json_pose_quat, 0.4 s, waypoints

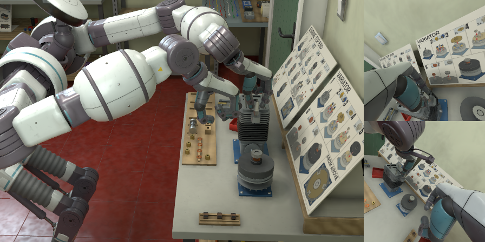R 719 -444 286, 0 0 -100, 94 34 0, 8, tips 24 38 133, 26 79 135, 8 54 93. L 850 -211 227, 6 1 -100, -86 -50 -5, 3, tips 15 -41 153, 30 -74 155, 9 -56 87. Base. Camera 686 -1513 896, -5 87 -49, 100 5 -1
{"right": {"position": [0.719, -0.444, 0.286], "rotation": [0.000, 0.574, 0.819, 0.001], "gripper": 0.008, "thumb": [0.024, 0.038, 0.133], "index": [0.026, 0.079, 0.135], "middle": [0.008, 0.054, 0.093]}, "left": {"position": [0.850, -0.211, 0.227], "rotation": [0.017, -0.866, 0.498, -0.023], "gripper": 0.003, "thumb": [0.015, -0.041, 0.153], "index": [0.030, -0.074, 0.155], "middle": [0.009, -0.056, 0.087]}, "base": [0.000, 0.000, 0.000]}

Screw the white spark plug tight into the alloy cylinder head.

{"right": {"index": [0.026, 0.078, 0.136], "middle": [0.009, 0.054, 0.093]}, "left": {"gripper": 0.000, "thumb": [0.023, -0.050, 0.151], "index": [0.025, -0.064, 0.153]}}
